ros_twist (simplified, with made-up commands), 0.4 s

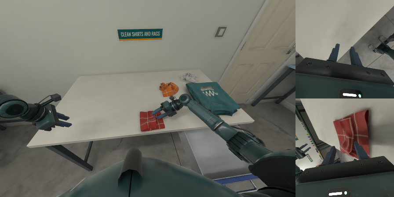R 505 -116 853, 5 77 -63, 2 -63 -77, 57. L 441 358 960, 33 -18 -93, -84 -51 -20, 33. Base. Head -7 43. Camera 112 -10 1381, 73 -9 -68, -12 -99 0

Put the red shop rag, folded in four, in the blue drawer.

right_twist: {linear: {x: 0.001, y: -0.092, z: 0.058}, angular: {x: -0.31, y: 0.01, z: 0.02}}
right_gripper: {position: 0.050}
left_twist: {linear: {x: 0.000, y: 0.000, z: 0.000}, angular: {x: 0.00, y: 0.00, z: 0.00}}
left_gripper: {position: 0.033}
cmd_vel: {linear: {x: 0.000, y: 0.000}, angular: {z: 0.000}}
head: {pan: 0.00, tilt: 0.00}
